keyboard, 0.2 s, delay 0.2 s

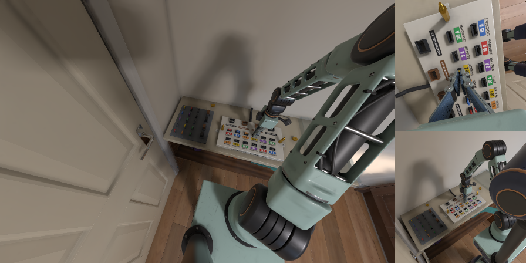R 342 648 400, 0 100 0, -26 0 -97, 3. Base. Camera 701, 0 84 54, 100 0 0

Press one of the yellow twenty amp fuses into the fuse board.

> f1 z11
